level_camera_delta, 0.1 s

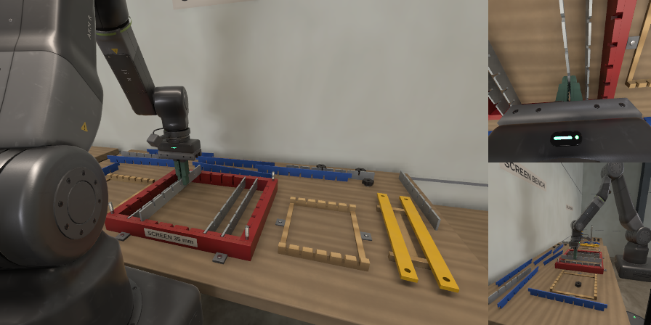R -183 288 615, 0 100 1, -95 0 30, 4. Base. Camera 345, -1 36 93, 100 2 0

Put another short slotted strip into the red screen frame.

R500513500498500500496 B500500500
